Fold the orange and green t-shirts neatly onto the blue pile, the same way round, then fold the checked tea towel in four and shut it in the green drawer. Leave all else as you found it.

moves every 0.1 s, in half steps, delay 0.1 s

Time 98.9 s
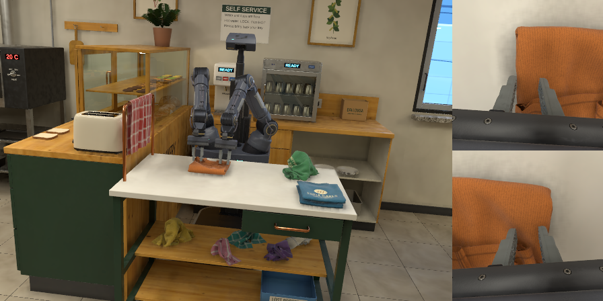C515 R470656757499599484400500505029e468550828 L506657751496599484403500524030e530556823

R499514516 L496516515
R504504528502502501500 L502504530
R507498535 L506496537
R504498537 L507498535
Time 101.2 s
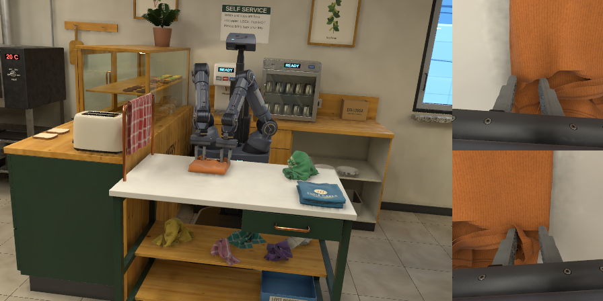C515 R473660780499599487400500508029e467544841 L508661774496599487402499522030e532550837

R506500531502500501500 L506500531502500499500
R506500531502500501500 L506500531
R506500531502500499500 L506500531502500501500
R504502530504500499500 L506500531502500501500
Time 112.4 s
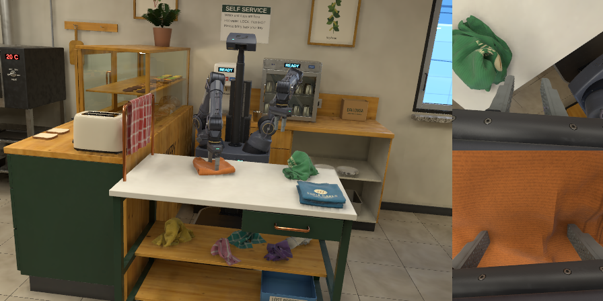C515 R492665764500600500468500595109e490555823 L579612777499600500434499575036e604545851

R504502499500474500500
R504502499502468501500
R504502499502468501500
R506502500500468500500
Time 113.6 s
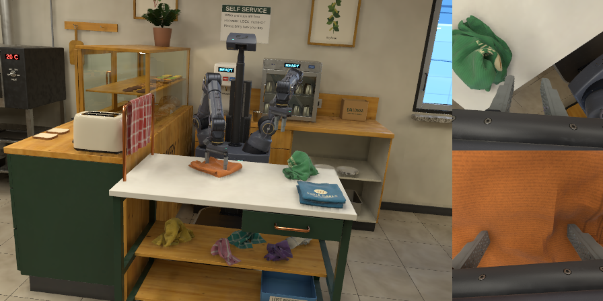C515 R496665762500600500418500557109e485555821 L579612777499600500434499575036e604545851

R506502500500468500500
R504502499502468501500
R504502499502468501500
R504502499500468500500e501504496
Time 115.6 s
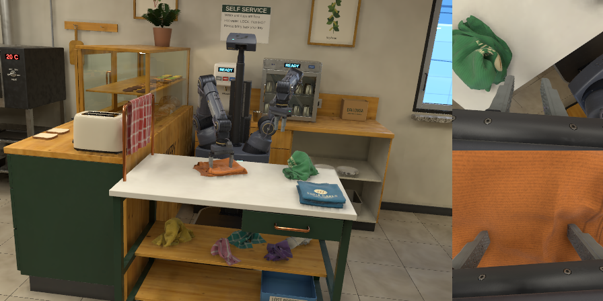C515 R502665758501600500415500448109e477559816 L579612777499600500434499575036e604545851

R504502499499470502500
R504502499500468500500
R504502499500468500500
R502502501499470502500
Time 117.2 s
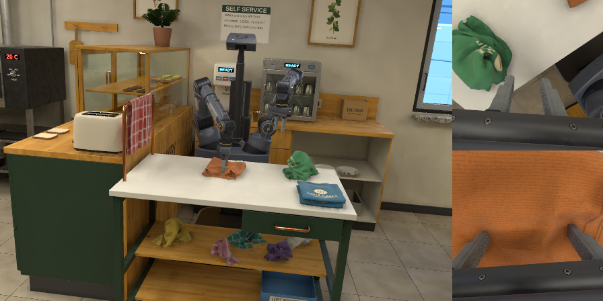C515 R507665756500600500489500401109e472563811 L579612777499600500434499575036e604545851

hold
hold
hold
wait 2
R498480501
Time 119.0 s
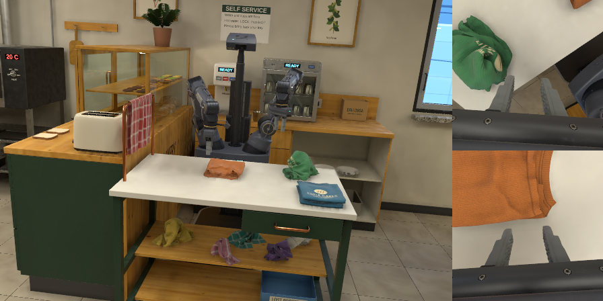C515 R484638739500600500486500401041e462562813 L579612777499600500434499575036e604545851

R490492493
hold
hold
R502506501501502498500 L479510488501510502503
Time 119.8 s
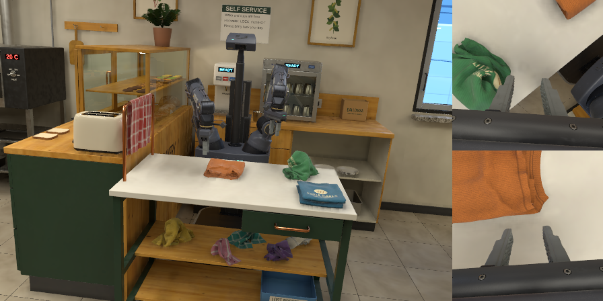C515 R482639737503600501485502401043e461565810 L570618770497600502444496583040e582539846

R506518500504500493500 L430548447502528509500
R505518497504500493500 L430546447502528509500
R507518498504502493500 L428546446501528511500
R506518500502500492503 L428546446499528510505
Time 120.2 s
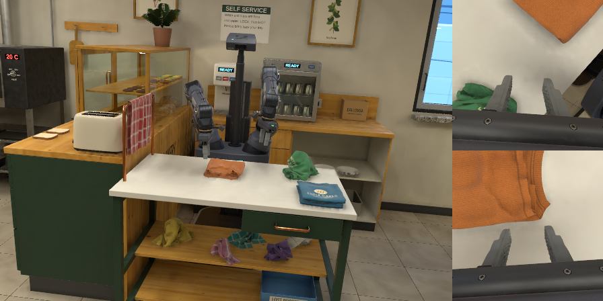C515 R483644736509600504484506401046e459568808 L555629758491599506463491593042e565542831

R506518500502500492500 L430546447500528508500
R505518497504500493500 L428544446502528509500
R507518498504500493500 L431544445502528509500e460550428
R507518498502502492503 L431544445501528511504e460556430
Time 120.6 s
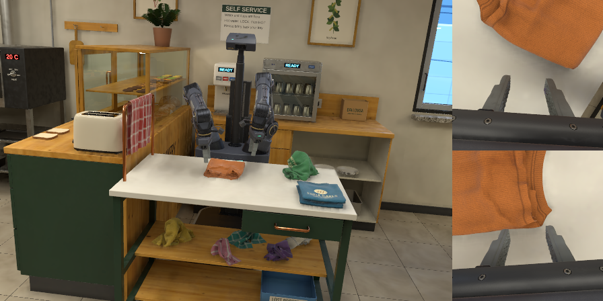C515 R485649735515599507485510402049e458572805 L538641745486599510487488598047e553553811

R507518498502502492500 L430544447501526511500e467560432
R507518498504500493500 L430544447502526509500
R507518498504500493500 L431546445502528509500
R504516499502500492500 L437540453500526508500
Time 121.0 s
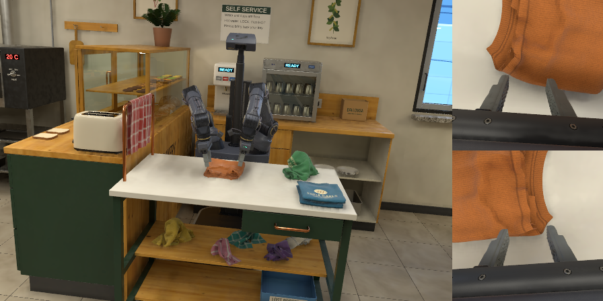C515 R486652734520598509485513402052e457574803 L524650734483597515506486599051e548564800

R504510501 L464522473498514506500
L490504493499504502503
L499496502
hold
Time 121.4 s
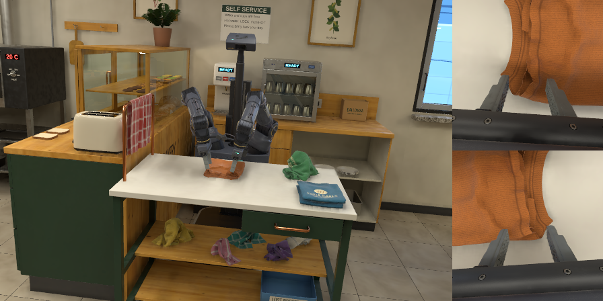C515 R487654734523597510485514402052e456576802 L517655729482597517516485598051e545574792

R499498502
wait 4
L504498501
hold
hold
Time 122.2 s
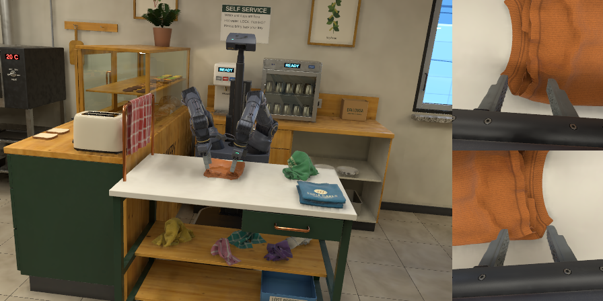C515 R487654734523597510485514402052e456576802 L517655729481597517515486598054e545573792

hold
R502512501 L504510501
R502524499 L506522500
R502530499 L509528498
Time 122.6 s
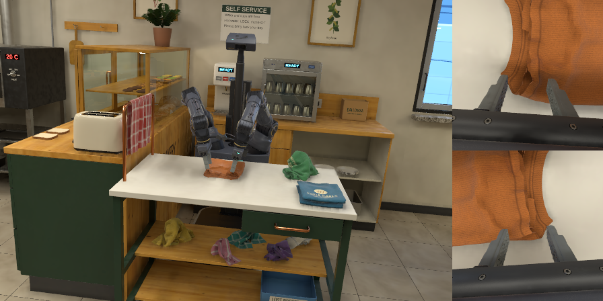C515 R487656734523597510485514402052e456577801 L518656729481597517515486598054e545574791

R502526501 L507526498
R501522502 L504522499
R499516502 L501516502
R500514500 L501512502
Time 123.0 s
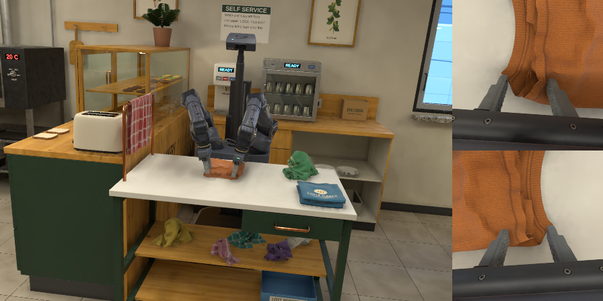C515 R487662733523597510485514402052e456579800 L519662728482597517515485598054e545576790

R499514502 L499512502
R499514502 L499514502
R499512502 L501514502
R501508502
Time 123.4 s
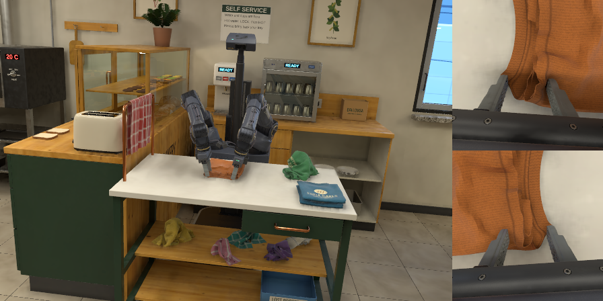C515 R487665733523597510485514402053e456580799 L519664728481597517515486598054e545577789

R501502502500500500496 L501504502500500500494
R501502504502500501500 L501504504
R502502507504500499490 L502504507504500499490
R502502509506500500500 L502504509506500500500
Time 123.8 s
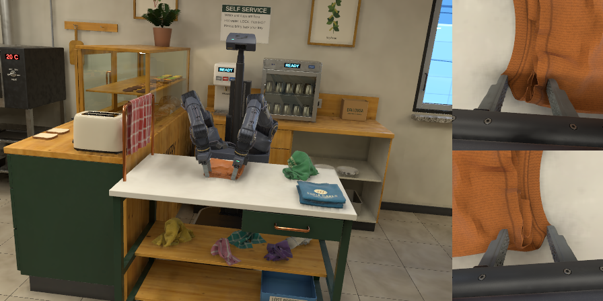C515 R487665733523597510485514402053e456581799 L519665728481597517516486598055e545577789

R502502509506500500495 L501504511506500500490
R502502509504500499500 L503504511507500498493
R502502509504500499494 L501504511507500498490
R501502511506500500500 L502504509504500499495
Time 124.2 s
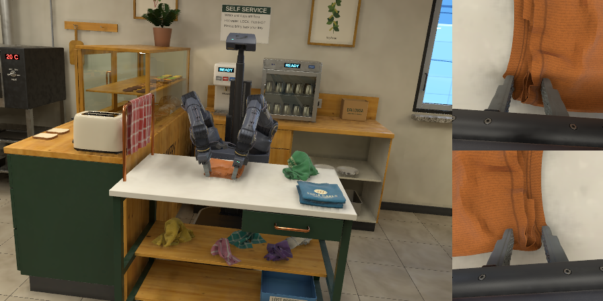C515 R487665734523596514485517403039e457582798 L519665729482596520515482597038e545578788

R502502509506500500495 L502504509504500499497
R502502509504500499500 L501504511506500500500
R502502509504500499495 L502504513507500498490
R502502509504500499500 L502504513507500498490
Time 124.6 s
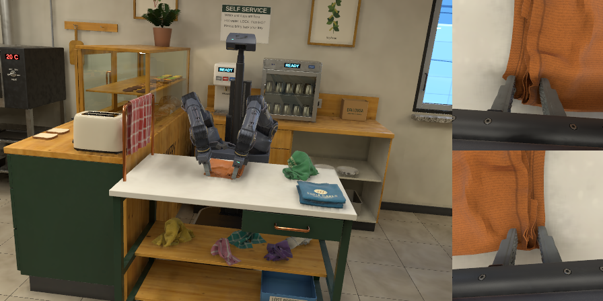C515 R487665736524596517485521403028e457583798 L519665730482596523515480597034e545579788

R502502507504500499495 L502504509506500500497
R502502509506500500500 L502504509506500500500
R502502509506500500494 L502504509504500499490
R502502509504500499500 L502504509504500499500
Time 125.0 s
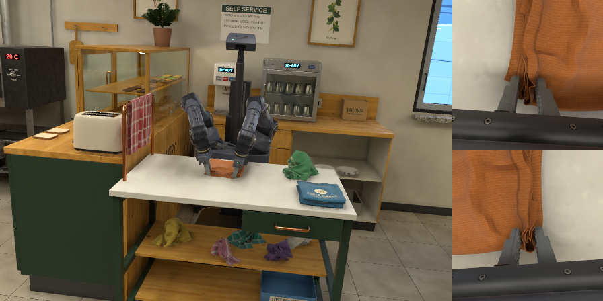C515 R488665737524595521485525404019e457584797 L520665732483595527515475596020e545580787

R502504509504500499494 L502504509504500499496
R502504509504500499500 L502504509504500499500
R502504509504500499500 L502504507504500499500
L502504507504500499500
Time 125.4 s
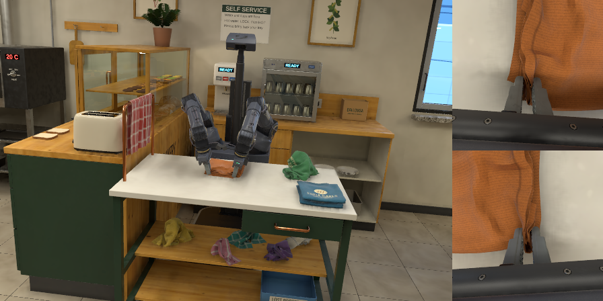C515 R488665738525594523485528405011e457585797 L520665733483594530515472595012e545581787

R501504504502500501500
R501504504502500501496
R501504504502500501506 L501504502500500500497
L501504502501500498497
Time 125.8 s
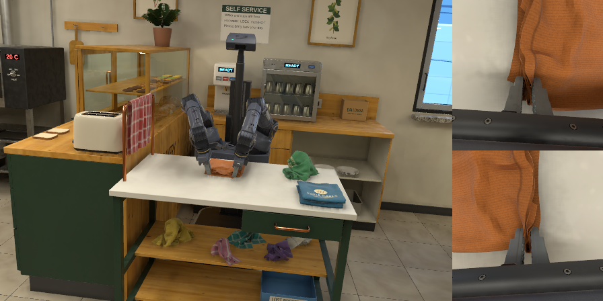C515 R488665738525593525485529406008e457585796 L520665733483593532515471594012e546582786

L501504504501500498505
Le491504502
hold
hold
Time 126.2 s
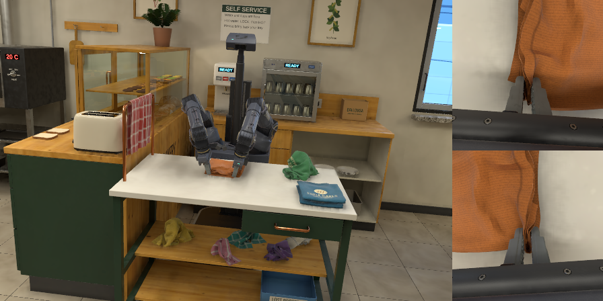C515 R488665738525593525485530406009e457585796 L520665733484593532515470594010e545582786

hold
R501502504499500502504 L503504503500500500504
hold
hold
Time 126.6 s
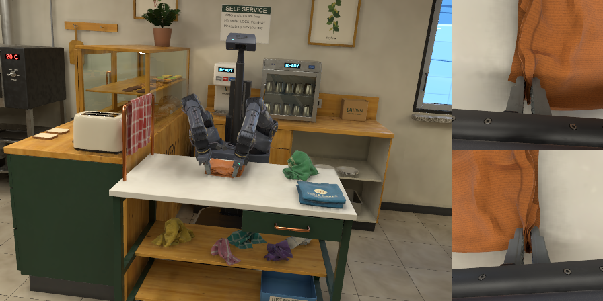C515 R488665738525594525485529406009e457585796 L520665733483593532515470594009e545582786

hold
R501504502500500500504 L503506503500500500492
R501504504
R501504504500500500490
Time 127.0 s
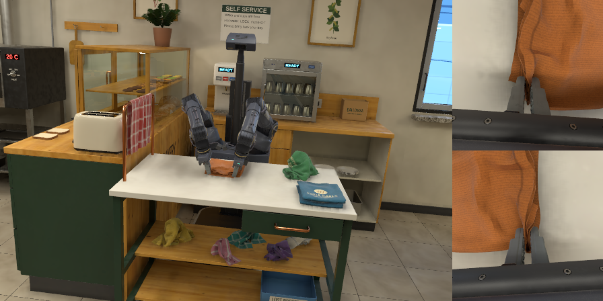C515 R488665738525594525485529406008e458585796 L520665733483593532515470594008e545582786

hold
L503506505
hold
hold
hold
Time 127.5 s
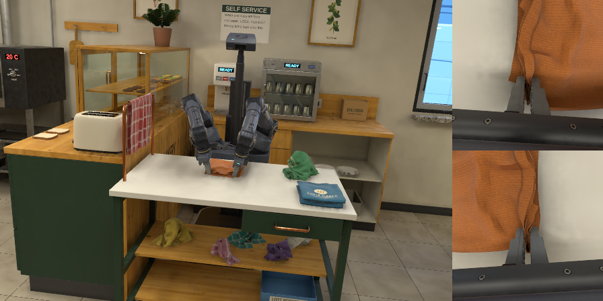C515 R488665738525594525485529406007e457585797 L520665733483593532515471594007e545582787

hold
R500494506498500499500 L502494507496500499500
R501482511494500500500 L504484509494500498500
R502476513493500502500 L503476511494500500500
R502472513494500500500 L503472511496500501500
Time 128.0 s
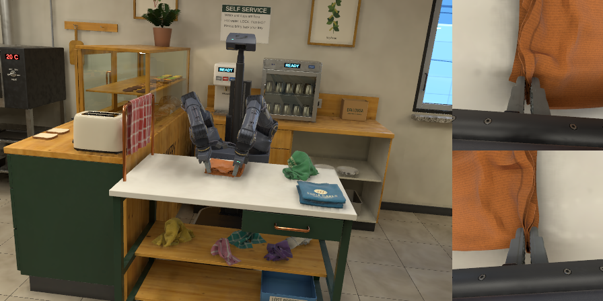C515 R488663740525594523485527405006e457582798 L520663734483594529515473595007e545579788

R501472511496500501500 L503472511496500501500
R501472511496500501500 L501474511494500500500
R501472511494498500500 L501474511494500500500
R503470511494498500500 L503472511494500500500
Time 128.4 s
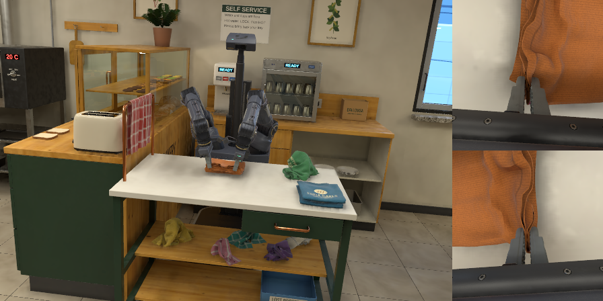C515 R488657742524595519485523404006e456576802 L520657736482595525515477596007e546572793

R504468516493500502500 L502468513492500500500
R503464518491500502500 L503464518491500502500
R502460521489500501500 L504460522489500501500
R503460520489500501500 L505460520489500501500e503464538
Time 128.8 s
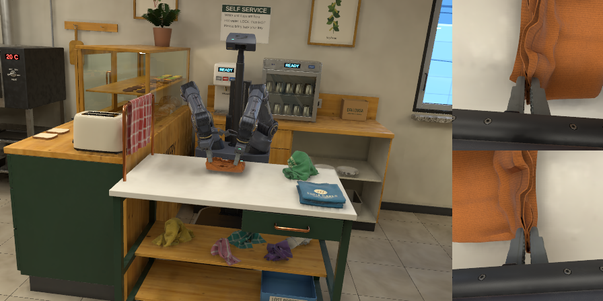C515 R489650745523596513485517403006e454569808 L521650739482596520515483597007e548565798

R502460521489500503500 L503460520489500501500
R501464519489500501500 L503464520489500501500
R501478513494500500500 L502478513
R501492504
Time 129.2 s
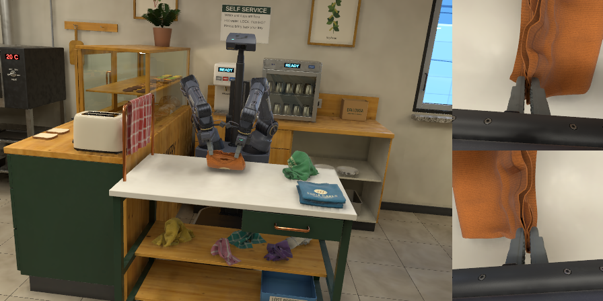C515 R489642749522597505485509402006e453561816 L522642743481597512515491598007e550557807

hold
hold
hold
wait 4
R502476509496500501500 L502474509496500501500
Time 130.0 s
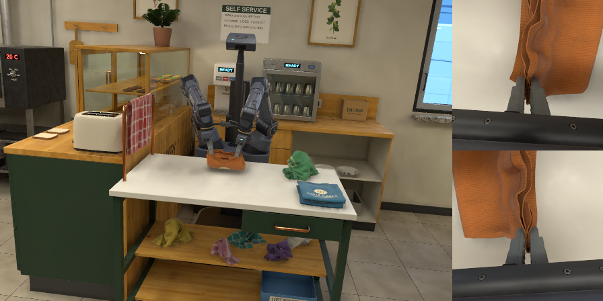C515 R489642749522597505485509402006e453561817 L522642743481597512516491598007e550556808

R502452515493500502500 L502452513493500502500
R503442520491500502500 L503442518491500502500
R503446518493500502500 L505448518492500500500
R504446516493500502500 L504446516492500500500
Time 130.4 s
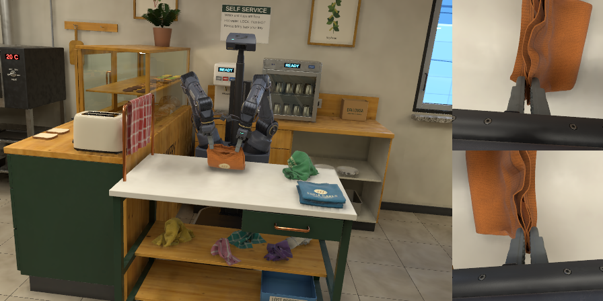C515 R490634751521598501485505401006e452557822 L522634746480598508516495599007e553552813

R502448513491500502500 L502448513492500500500
R501452504489500501500 L501452504491500502500
R500458494489500501500 L500458494489500503500e503492518
R498462487489500501500 L498462485487500502500
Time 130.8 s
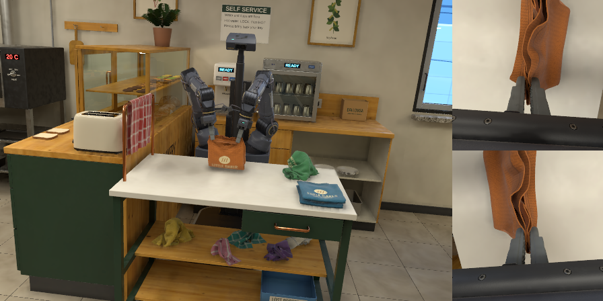C515 R490622753520598494484497401006e452552829 L522622748479598501516502599007e557547821

R498462487487500501500 L498462485487500501500
R498458487485500502500 L500460485487500501500
R499462483487500502500 L498464485487500502500
R497476468487500502500 L496476470487500502500
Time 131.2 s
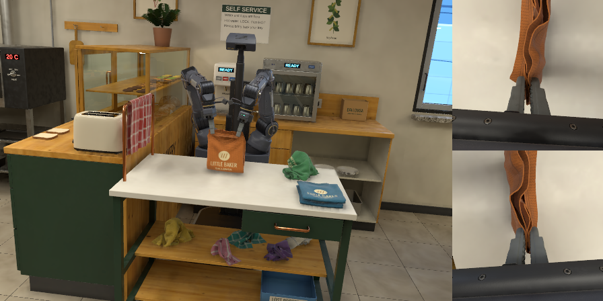C515 R490615750519597486484489402006e452551832 L522615744478597494516510598007e558546823

R493494452489500503500 L495492453487500501500
R491500445489500501500 L493502444489498501500
R491500445487500501500 L491500443487500502500
R492498448487500502500 L492498448487500502500
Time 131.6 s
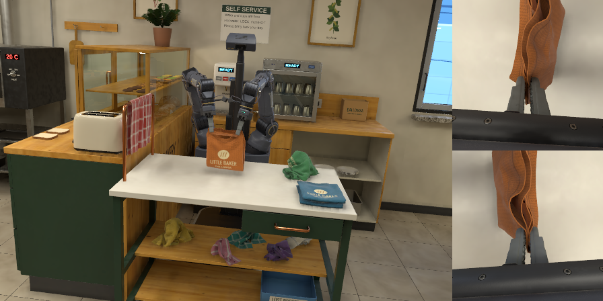C515 R488612740518596478485481403006e454553828 L521612735477596485515518597007e556548819

R494496448487500502500 L494498448487500502500
R493498446487500502500 L493498444487500502500
R492498450489500503500 L492498450489500501500
R495498467491500502500 L496498470492498500500e484514483
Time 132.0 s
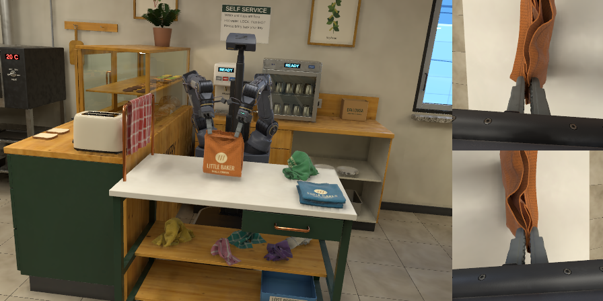C515 R486612727516594469485471405006e456557820 L518612721475594476515528595007e553554811

L500498492496498501500
hold
hold
hold
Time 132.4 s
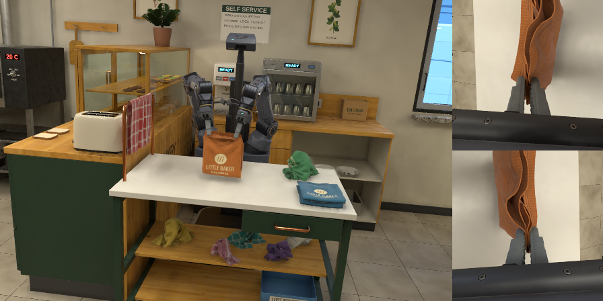C515 R486612724516593467485469406006e456557820 L518612719475593474514530594007e552554811

R501492502e505494497 L500494500e499496498
R501480502e505482497 L500480500e499484498
R501466502e503468497 L501464502e499468498
R499454502e501462496 L501454502e499460498
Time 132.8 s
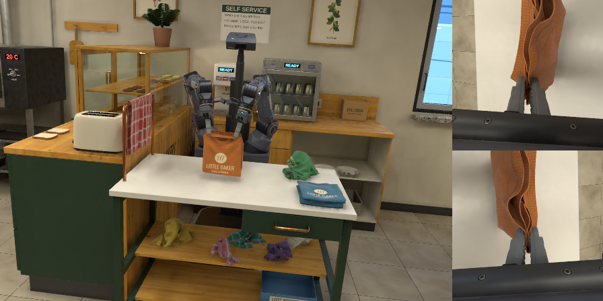C515 R486610724516593467485469406006e457556820 L518610718475593474514530594007e552552810

R499444502e503460497 L501444502e501458498
R499450502e503462497 L501450502e499462498
R501458502e501462496 L501458502e499462498
R501460502e501462496 L499462502e499462498
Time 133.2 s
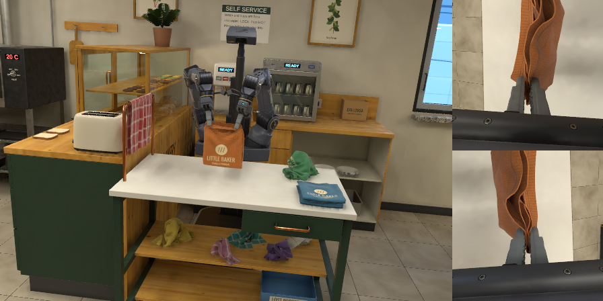C515 R486598724516593467485469406006e457544820 L518598719475593474514530594007e552541810

R499462502e501464496 L501462502e499462498
R499458502e501462496 L501458502e499462498
R499458502e501462496 L501458502e499462498
R501458502e501462496 L499458502e499462498
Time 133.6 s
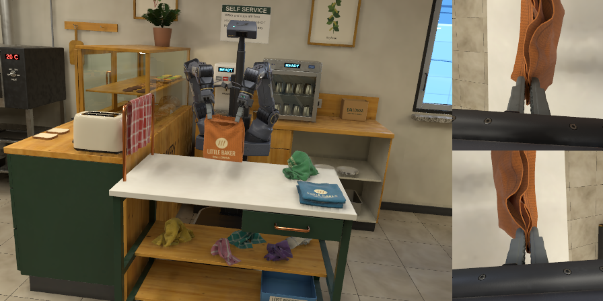C515 R486591724516593467485469406006e457538820 L518591719475593474514530594007e552535810

R501460502e501462496 L499460502e499462498
R499466502e499462498 L501466502e499460498
R499480504e499470498 L501480502e499470498
hold
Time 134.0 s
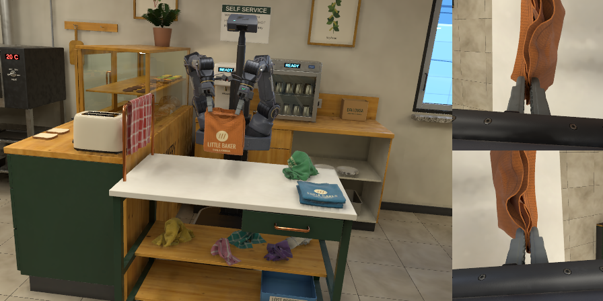C515 R486582724516593467485469406006e457527820 L518582719475593474514530594007e552524810

hold
hold
hold
R501496502
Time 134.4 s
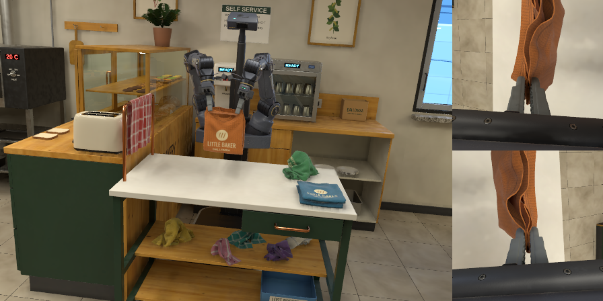C515 R486582724516593467485469406006e457527820 L518582719475593474514530594007e552524810

B500502500
B500508500
B500516500
B499525501
B499533501
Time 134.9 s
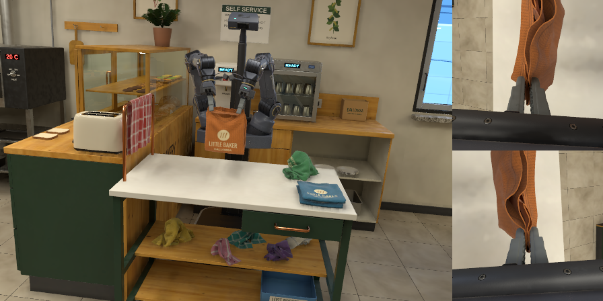C515 R488582723516593467485469406006e460527819 L520582718475593474515530594007e555524810

B499541501
L504498501 B499548501
B498554501
B498559501
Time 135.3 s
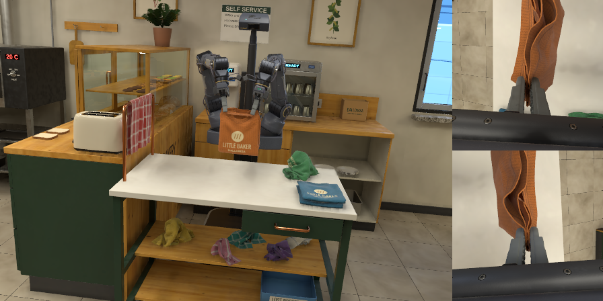C515 R506582721516593467486469406006e477527817 L539582716475593474514530594007e573524808

B498562502
B498566502
B498569502
B498570501
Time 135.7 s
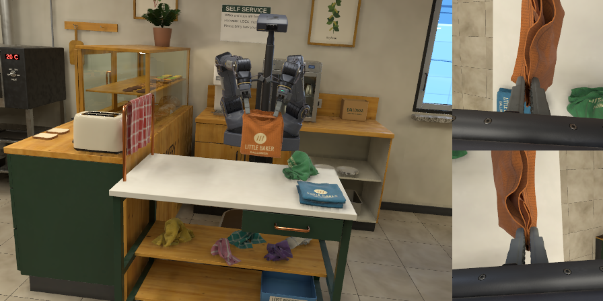C515 R534582718516593467486469406006e505527813 L566582713475593474514530594007e600524805

B498570501
B498570502
B499568502
B499562502
